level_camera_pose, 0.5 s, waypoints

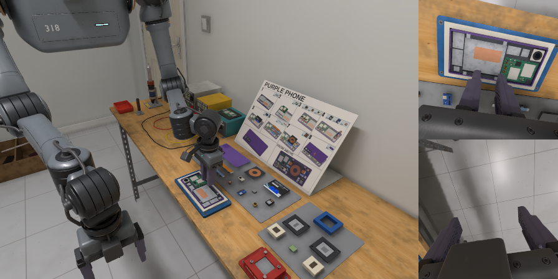R -198 504 318, 0 100 0, -85 0 -53, 94. L -6 546 650, 0 100 0, -54 0 84, 25. Base. Camera 603, 0 52 86, 100 1 0
R450626329500600500415500447094 L499637413500600500446500584025 B500500500

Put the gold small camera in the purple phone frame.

L530638397500600500445500583025
